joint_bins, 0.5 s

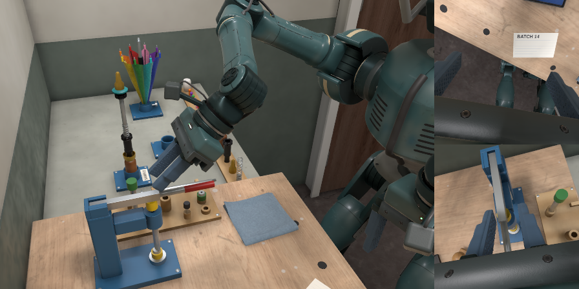R joints 118 25 -111 90 -110 74 -96, 620 -138 1016, 68 -19 -70, -27 -96 0, 30. L joints 126 46 -107 98 -64 97 -130, 443 225 1030, 0 0 -100, 0 -100 0, 110. Torso joints 287. Base. Camera 824 343 1440, -46 -68 -57, -83 55 1

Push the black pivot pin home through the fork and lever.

142 179 118 200 130 137 144 69 128 128 128 128 128 128 128 255 128 128 128 128
